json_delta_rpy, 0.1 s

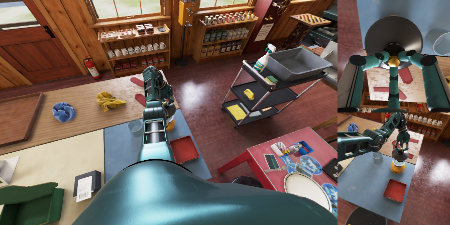R 605 -158 1077, 0 1 -100, 40 91 1, 20, tips 0 -19 152, 16 9 151, -15 9 151. Camera 100 -22 1710, 55 -18 -81, -31 -95 0

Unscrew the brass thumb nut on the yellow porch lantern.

{"arm": {"rotation": {"roll": 0.1, "pitch": 0.1, "yaw": 11.8}, "grip": 0.03, "thumb": {"thumb_x": 0.0, "thumb_y": 3.2, "thumb_z": -2.1}, "index": {"index_x": -3.0, "index_y": -2.0, "index_z": -2.0}, "middle": {"middle_x": 3.3, "middle_y": -2.2, "middle_z": -2.1}}}
